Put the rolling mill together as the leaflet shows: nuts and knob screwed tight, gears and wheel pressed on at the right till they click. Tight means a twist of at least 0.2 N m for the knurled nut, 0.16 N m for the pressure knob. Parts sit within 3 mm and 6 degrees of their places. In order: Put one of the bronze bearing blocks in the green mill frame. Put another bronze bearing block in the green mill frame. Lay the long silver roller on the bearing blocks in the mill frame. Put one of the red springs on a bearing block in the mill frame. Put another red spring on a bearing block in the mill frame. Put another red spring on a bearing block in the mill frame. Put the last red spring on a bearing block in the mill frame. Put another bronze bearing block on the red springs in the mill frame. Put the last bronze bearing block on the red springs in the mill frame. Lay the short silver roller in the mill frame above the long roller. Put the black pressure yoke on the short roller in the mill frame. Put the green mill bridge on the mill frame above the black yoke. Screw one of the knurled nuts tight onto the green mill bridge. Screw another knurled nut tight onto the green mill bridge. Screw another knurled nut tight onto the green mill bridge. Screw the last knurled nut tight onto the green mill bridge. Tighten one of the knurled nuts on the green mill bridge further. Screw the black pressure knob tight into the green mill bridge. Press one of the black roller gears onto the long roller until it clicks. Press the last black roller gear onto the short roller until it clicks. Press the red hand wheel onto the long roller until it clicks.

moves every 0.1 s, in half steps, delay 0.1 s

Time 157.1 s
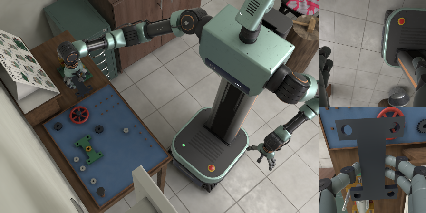C562 R409861472499600498420498440032t500475645i512524646m488524646e477824511 L642933402500600500426500567126t500575645i512426647m488426647e693828442

R433468591
R452486569502498502500
R471498545
R488500521
R499496506
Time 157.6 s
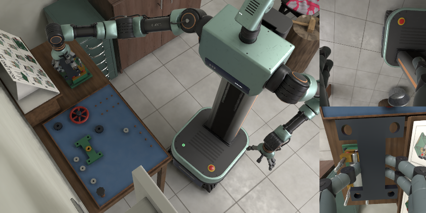C562 R395858491499600498421498438032t500475645i512524646m488524646e471813512 L642933402500600500426500567126t500575645i512426647m488426647e693828442

hold
hold
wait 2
R504492498
R506492497
hold
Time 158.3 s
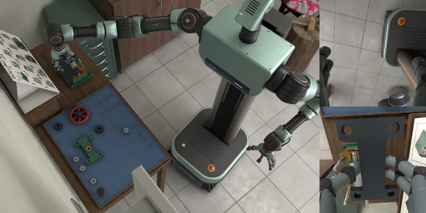C562 R395858491499600499421498438032t500475645i512524646m488524646e471813512 L642933402500600500426500567126t500575645i512426647m488426647e693828442

hold
hold
R501492522498500500500
R501494542
R499496560498500500500
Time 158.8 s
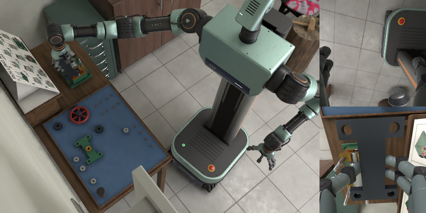C562 R395858493499600498421498438032t500475645i512524646m488524646e472812515 L642933401500600500426500567126t500575645i512426647m488426647e693828442

R499498564
R498500568498498498500
R499504564
R500508554498500500500
R501514542
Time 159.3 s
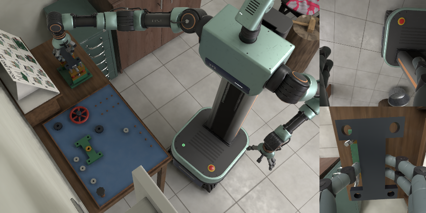C562 R393861510500600496422498438032t500475645i512524646m488524646e472808522 L642933402500600500426500567126t500575645i512426647m488426647e693828442

R501514522
R503514506
R504514498
R504516498
R504522500
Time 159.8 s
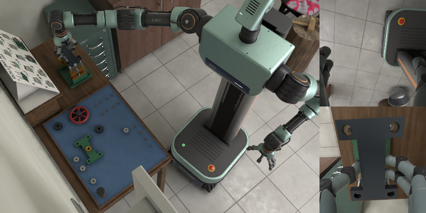C562 R393866514500600496422498438032t500475645i512524646m488524646e472809522 L642933402500600500426500567126t500575645i512426647m488426647e693828442

R504530500
R504530500i500479493m500480494
R504526498
R504518498
R504514498
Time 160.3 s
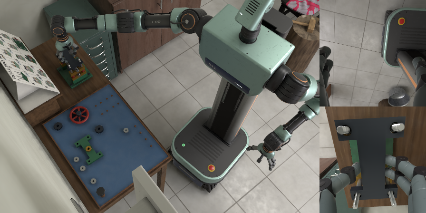C562 R393875514500600496422498438032t500475645i512524646m488524646e473811519 L642933402500600500426500567126t500575645i512426647m488426647e693828442

R504506500
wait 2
R504496500t500513496i500489497m500489497
Rt500499500i500499500m500499500
Rt500499500i500501500m500501500
Rt500498500i500503500m500503500
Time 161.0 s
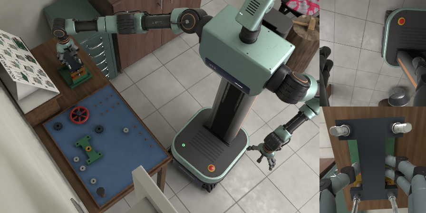C562 R393878514500600496422497438035t500473645i512525647m488525647e472812518 L642933402500600500426500567126t500575645i512426647m488426647e693828442

Rt500497500i500504500m500504500
Rt500495500i500505500m500506500
R502498498
Rm500503500
hold
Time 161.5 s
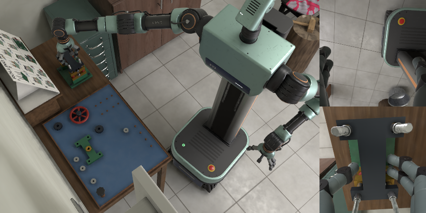C562 R393878514500600496422498438046t500468645i512531647m488532647e472812518 L642933402500600500426500567126t500575645i512426647m488426647e693828442

hold
R502488500t500499501
R502470500
R502446502
R504424500
R509420489t500499500i500502500m500501500
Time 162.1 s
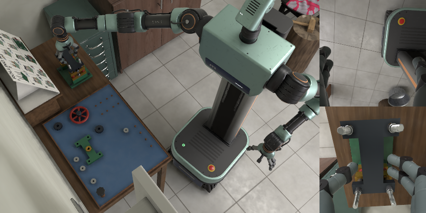C562 R393870514500600496422498438047t500467646i512531647m488532647e473809521 L642933402500600500426500567126t500575645i512426647m488426647e693828442

R518434466
R533460437500498500500
R546480411500496500500m500501500
R556492394500496500500
R559502386500496500500
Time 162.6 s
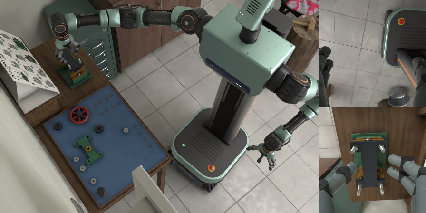C562 R399858502499600497423497437049t500466646i512533647m488532647e475810526 L642933402500600500426500567126t500575645i512426647m488426647e693828442

R557508386498496500500
R557514388498496500500
R555516391
R555518389500496500500
R557520388
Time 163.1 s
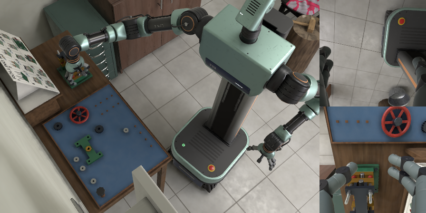C562 R415862469499600496425497434050t500466646i512533647m488533647e479826513 L642933402500600500426500567126t500575645i512426647m488426647e693828442

R557522390500496500500
R557524388500496500500
R554524393500496500500
R555528391500496500500
R555530391
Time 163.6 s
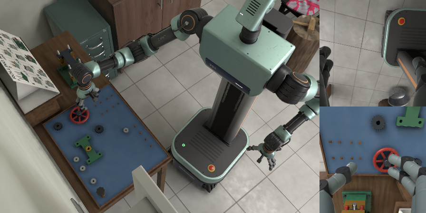C562 R428868443499600497427497432050t500466646i512533647m488533647e485836494 L642933401500600500426500567126t500575645i512426647m488426647e693828442

R555532391500496500500
R554534395500496502500
R554536395500496502500
R554540395
R552544399500496502500
